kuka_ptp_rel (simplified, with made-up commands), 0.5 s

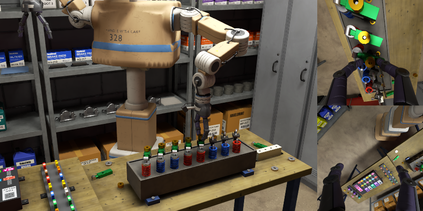R joints -12 146 31 111 -72 53 53, 312 -355 1362, 0 0 -100, 0 100 0, 126, tips 0 -74 146, 0 74 147. L joints 70 55 -88 92 -76 -12 156, 362 396 995, 0 0 -100, -86 -51 0, 31, tips 0 24 146, 0 -24 147. Torso joints 703. Base. Camera 1574 528 1582, -91 -23 -35, -25 97 0

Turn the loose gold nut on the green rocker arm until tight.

L: PTP_REL {A1 -0.03, A2 -0.08, A3 0.17, A4 -0.15, A5 -0.20, A6 0.04, A7 1.26}
L: GRIP(20.8)
L: SET_thumb({thumb_x 0.0, thumb_y -4.9, thumb_z 0.0})
L: SET_index({index_x 0.0, index_y 4.6, index_z 0.1})
